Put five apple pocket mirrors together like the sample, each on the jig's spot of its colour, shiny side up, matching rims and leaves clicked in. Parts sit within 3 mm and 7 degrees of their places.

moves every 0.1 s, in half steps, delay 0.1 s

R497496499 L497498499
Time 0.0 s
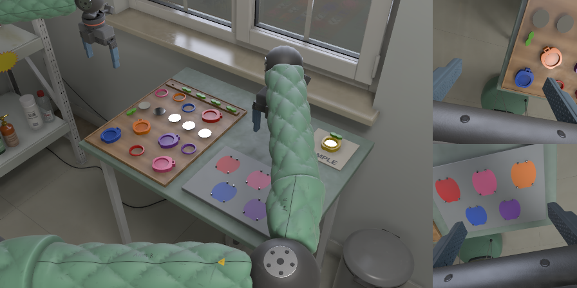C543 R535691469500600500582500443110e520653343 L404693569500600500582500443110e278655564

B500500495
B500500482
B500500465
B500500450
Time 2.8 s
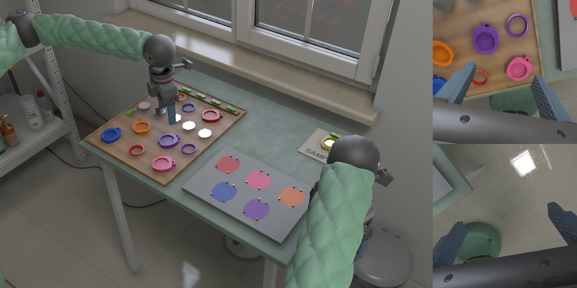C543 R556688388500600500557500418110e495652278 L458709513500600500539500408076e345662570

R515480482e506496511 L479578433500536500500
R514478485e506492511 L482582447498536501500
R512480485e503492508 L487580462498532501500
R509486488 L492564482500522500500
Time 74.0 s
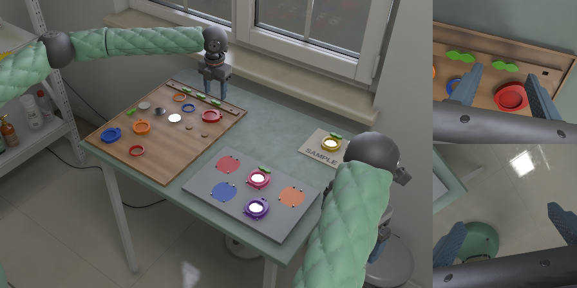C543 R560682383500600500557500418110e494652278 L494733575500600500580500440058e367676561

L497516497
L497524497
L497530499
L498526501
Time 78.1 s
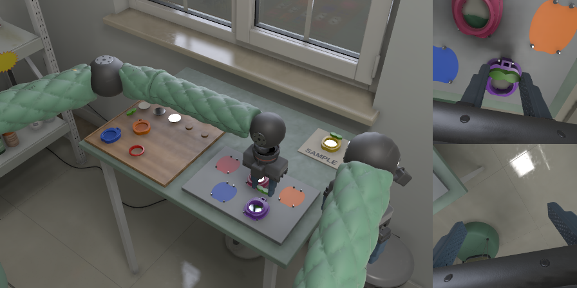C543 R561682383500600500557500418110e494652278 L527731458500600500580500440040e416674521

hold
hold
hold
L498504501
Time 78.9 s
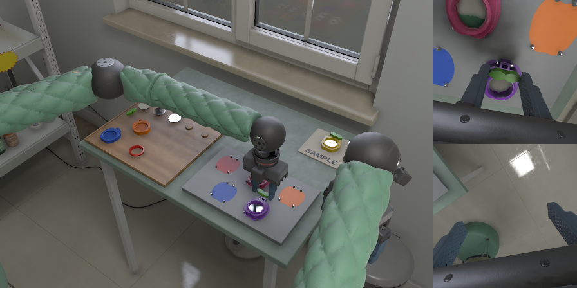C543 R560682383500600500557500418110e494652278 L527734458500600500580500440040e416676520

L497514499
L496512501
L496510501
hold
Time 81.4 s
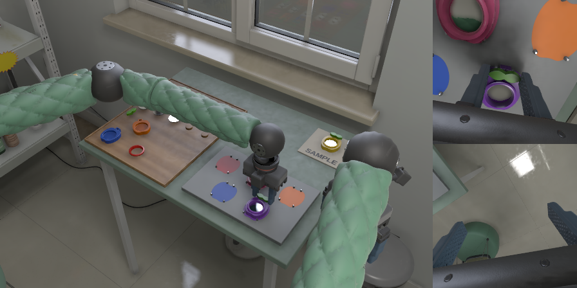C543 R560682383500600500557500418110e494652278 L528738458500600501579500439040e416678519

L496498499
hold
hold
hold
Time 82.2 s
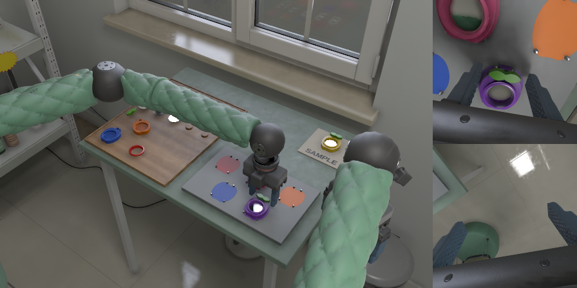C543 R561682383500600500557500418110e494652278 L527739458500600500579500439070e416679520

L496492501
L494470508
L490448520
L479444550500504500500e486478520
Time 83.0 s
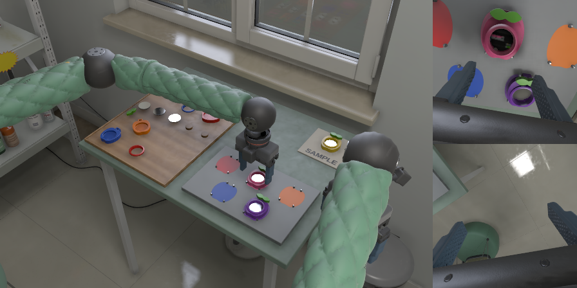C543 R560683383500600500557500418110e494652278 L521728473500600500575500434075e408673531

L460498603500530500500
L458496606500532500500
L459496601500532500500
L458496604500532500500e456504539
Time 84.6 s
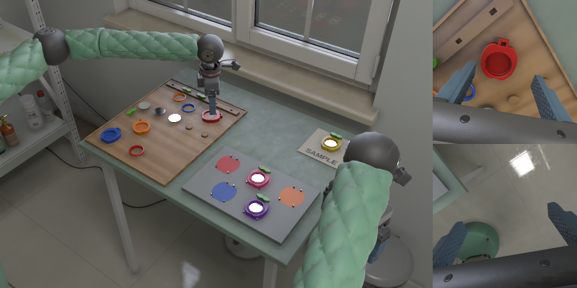C543 R560682383500600500557500418110e494653278 L491731556500600499506499400075e364674563

hold
hold
hold
L498512501502502499500
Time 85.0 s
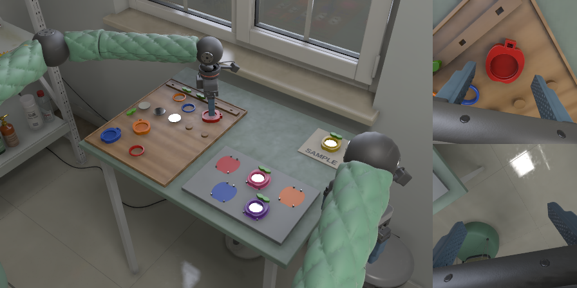C543 R560682383500600500557500418110e494653278 L491733557500600500506500400075e363675563

L500526500502504499500
L497534499
L497534499
L497526499
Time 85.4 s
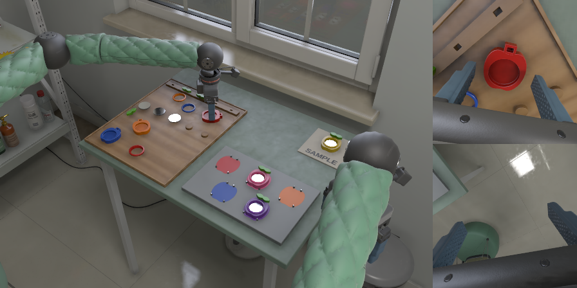C543 R561682383500600500557500418110e494653278 L491739557500600500504500400075e363678563

L498516501
L498508501
hold
hold
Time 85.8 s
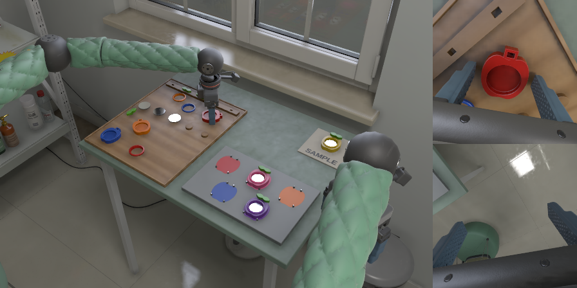C543 R560682383500600500557500418110e494653278 L491743557500600500504500400075e364680563

hold
L496498499500500500479
hold
hold
hold
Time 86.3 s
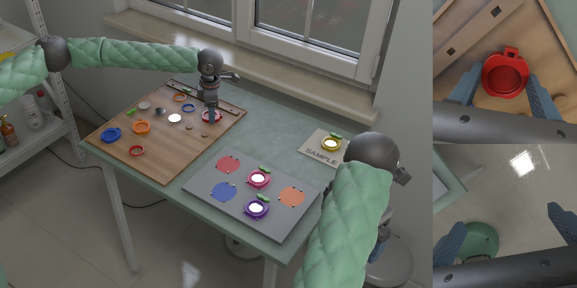C543 R560682383500600500557500418110e494653278 L491743557500600501504501400059e364680563

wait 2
L499472496
L500446489500496500500e516478492
L505428466500486500500
L509430442500476500500
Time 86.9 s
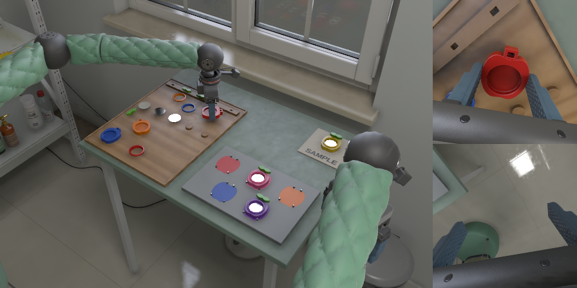C543 R561682383500600500557500418110e494653278 L491736555500600501506501400059e364678563

L516450418498466501500
L518470407497458499500e547496477
L518490400500456500500e548500475
L518496400500456500500e551504471
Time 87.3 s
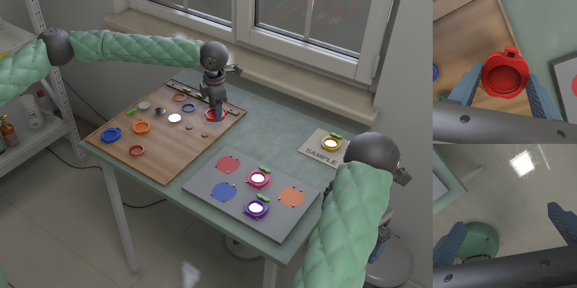C543 R561682383500600500557500418110e494653278 L495727538500600500532500405059e369673561

L519498396500456500500e555508468
L520498398499456498500e556508468
L520498398499456498500e558510465
L519502402498456501500e557510463
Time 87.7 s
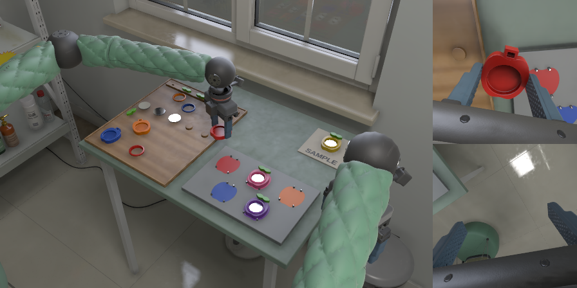C543 R561682383500600500557500418110e494653278 L500728516500600501560500420059e377673556

L517514409498462501500
L514526425500470500500
L507530453499482498500
L502524480499492498500
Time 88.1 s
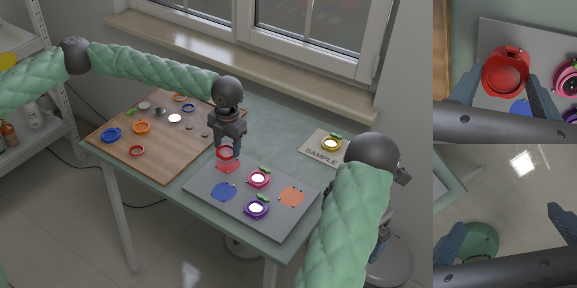C543 R561682383500600500557500418110e494653278 L503732498499600500579501438059e386675550

L499514496
hold
hold
L496496499
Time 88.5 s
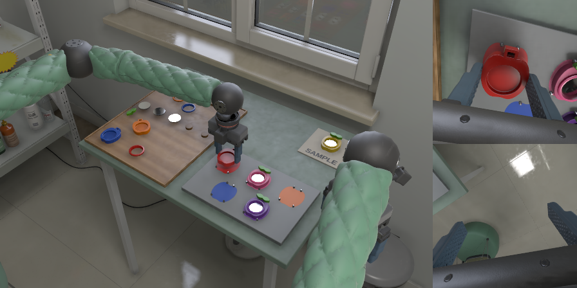C543 R560682383500600500557500418110e494653278 L504735497500600500580500440059e388677549

hold
L498500501500502500500
L498506501
L497516499500502500500
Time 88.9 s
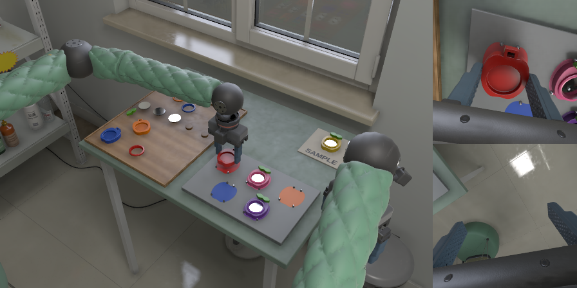C543 R560682383500600500557500418110e494653278 L504735497500600500579500439059e388677549

L497524499
L498522501
L498514501
L498506501
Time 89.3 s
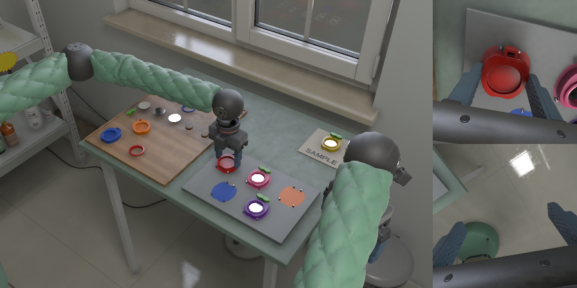C543 R561682383500600500557500418110e494653278 L504740497500600500579500439059e388680549

hold
hold
L498498501500500500510
L498498501500500500508
hold
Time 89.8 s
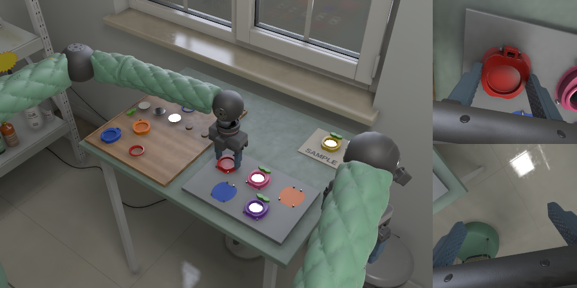C543 R560682383500600500557500418110e494653278 L504741497500600500579500439062e388680549

hold
L496492501
L491468505e505490496
L484442514e497476503
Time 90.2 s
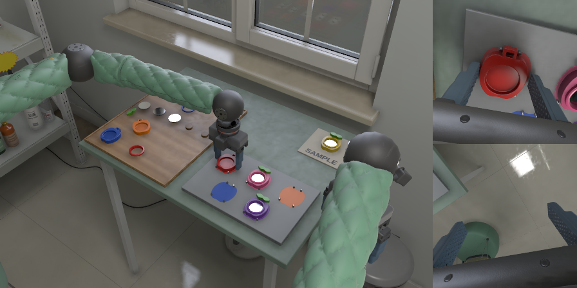C543 R561682383500600500557500418110e494653278 L504740497500600500579500439067e388680549

L467432539e473472520
L448444563e450482534
L435462582e438490541
L433482587e432500541
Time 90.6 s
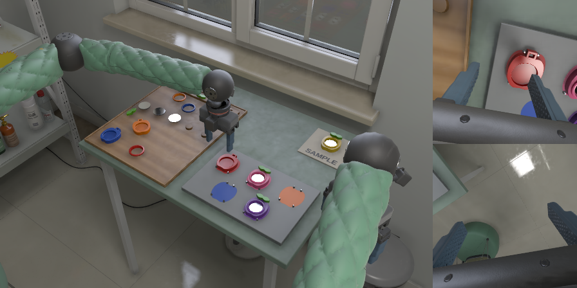C543 R560682383500600500557500418110e494653278 L496728507500600500579500439067e380674554

L428494591e427506540
L428498586e430506535
L426498591500500500500e425506535
L428498591e426508530
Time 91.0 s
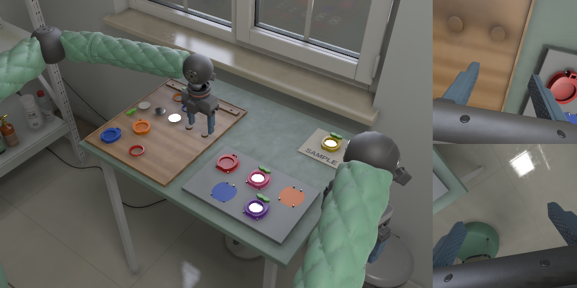C543 R560682383500600500557500418110e494653278 L482727525500600500579500439067e363673564

L428498591e427508528
L428500586e431508522
L432508585e435508520
L441516574
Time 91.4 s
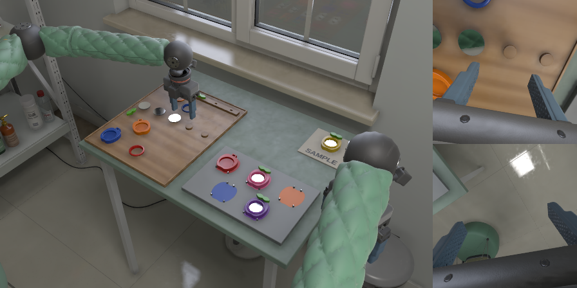C543 R560682383500600500557500418110e494653278 L467728545500600500579500439067e344673571

L458522551
L479522524
L492516507
hold
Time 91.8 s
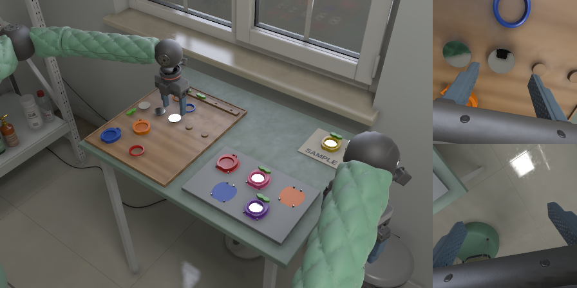C543 R560682383500600500557500418110e494653278 L460733554500600500579500439067e334676573

hold
hold
L495510504500500500492
L494524506
L495532504
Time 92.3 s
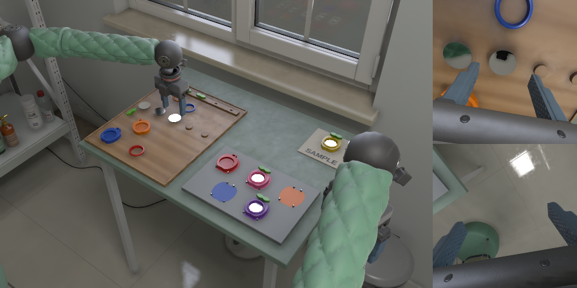C543 R560682383500600500557500418110e494653278 L459734554500600500579500439067e333676573

L496530501
L496526501
L496520501
hold
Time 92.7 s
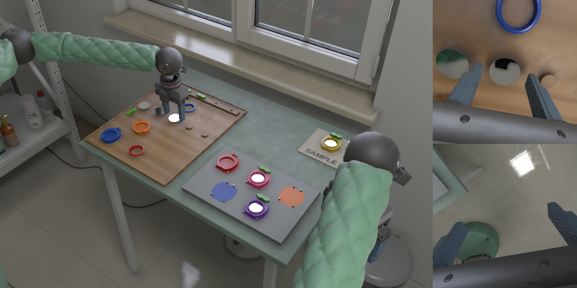C543 R561682383500600500557500418110e494653278 L459741555500600500579500439059e333679573

hold
hold
L497498499500500500480
hold
hold
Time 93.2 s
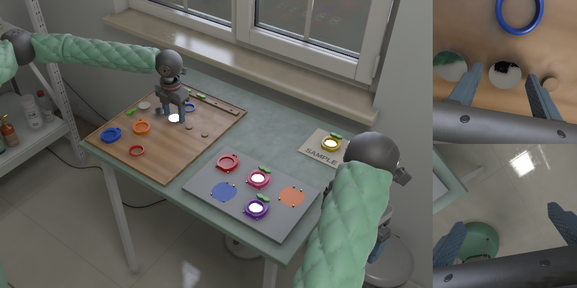C543 R560682383500600500557500418110e494653278 L459742555500600500579500439059e333680573

hold
hold
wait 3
L501472497e516488497
L506446492e524476496
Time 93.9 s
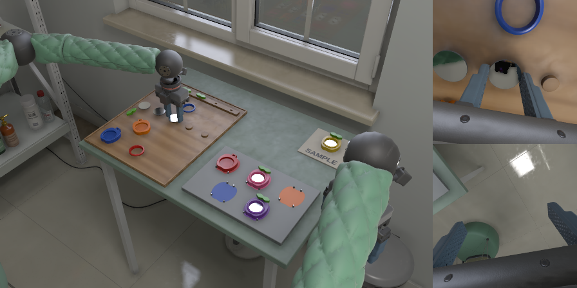C543 R560682383500600500557500418110e494653278 L459742554500600500579500439042e333680573

L519430470
L535438448
L552448429
L558474423
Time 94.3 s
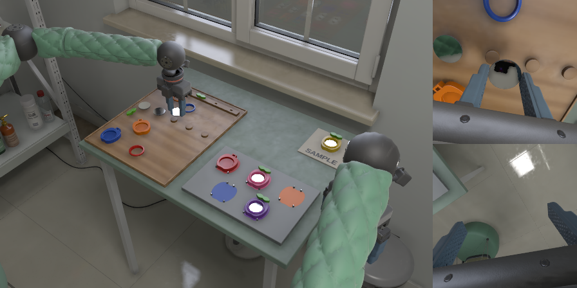C543 R560682383500600500557500418110e494653278 L463730548500600500579500439042e338675572

L560492418e588500472
Re506498513 L558496418e587498470
L560496416e590500467
L560500416e591510462
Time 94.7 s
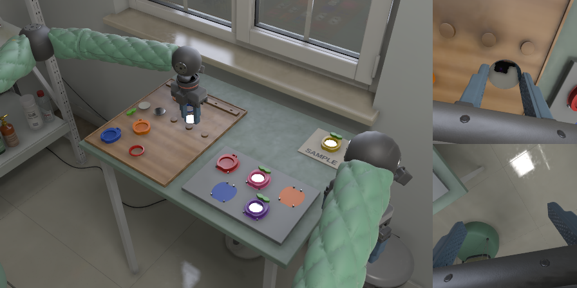C543 R561682383500600500557500418110e494652278 L476727532500600500579500439042e354672567

L562492417e591506458
L558498418e588508455
L558502418e587508453
L558504418e584508450
